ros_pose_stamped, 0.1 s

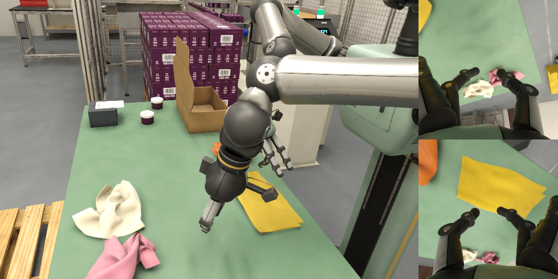R 486 7 116, 0 2 -100, -49 87 2, 32, tips 0 -25 145, 23 102 129, 0 24 146, -23 101 130. L 685 242 147, 16 -15 -98, 64 77 -1, 31, tips 0 25 145, 23 -103 129, 0 -24 146, -23 -101 131. Base. Camera 836 689 587, -26 -84 -48, -96 27 4
right_pose: {position: {x: 0.4860, y: 0.0066, z: 0.1163}, orientation: {x: -0.251, y: 0.968, z: 0.008, w: 0.000}}
right_gripper: {position: 0.0316}
right_thumb: {thumb_x: 0.0000, thumb_y: -0.0255, thumb_z: 0.1452}
right_index: {index_x: 0.0230, index_y: 0.1025, index_z: 0.1289}
right_middle: {middle_x: 0.0000, middle_y: 0.0239, middle_z: 0.1464}
right_ring: {ring_x: -0.0230, ring_y: 0.1013, ring_z: 0.1304}
left_pose: {position: {x: 0.6847, y: 0.2419, z: 0.1474}, orientation: {x: 0.340, y: 0.934, z: -0.043, w: 0.103}}
left_gripper: {position: 0.0315}
left_thumb: {thumb_x: 0.0000, thumb_y: 0.0252, thumb_z: 0.1448}
left_index: {index_x: 0.0230, index_y: -0.1028, index_z: 0.1289}
left_middle: {middle_x: 0.0000, middle_y: -0.0240, middle_z: 0.1463}
left_ring: {ring_x: -0.0230, ring_y: -0.1008, ring_z: 0.1309}
base: {forward: 0.0000, left: 0.0000, turn_left: 0.000}

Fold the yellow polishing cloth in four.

right_pose: {position: {x: 0.4828, y: 0.0125, z: 0.1159}, orientation: {x: -0.211, y: 0.977, z: 0.003, w: 0.003}}
right_gripper: {position: 0.0313}
right_thumb: {thumb_x: 0.0000, thumb_y: -0.0252, thumb_z: 0.1451}
right_index: {index_x: 0.0230, index_y: 0.1020, index_z: 0.1293}
right_middle: {middle_x: 0.0000, middle_y: 0.0244, middle_z: 0.1465}
right_ring: {ring_x: -0.0230, ring_y: 0.1023, ring_z: 0.1297}
left_pose: {position: {x: 0.6984, y: 0.2436, z: 0.1482}, orientation: {x: 0.307, y: 0.943, z: -0.039, w: 0.120}}
left_gripper: {position: 0.0313}
left_thumb: {thumb_x: 0.0000, thumb_y: 0.0250, thumb_z: 0.1449}
left_index: {index_x: 0.0230, index_y: -0.1025, index_z: 0.1293}
left_middle: {middle_x: 0.0000, middle_y: -0.0245, middle_z: 0.1464}
left_ring: {ring_x: -0.0230, ring_y: -0.1024, ring_z: 0.1294}
base: {forward: 0.0001, left: 0.0000, turn_left: 0.000}
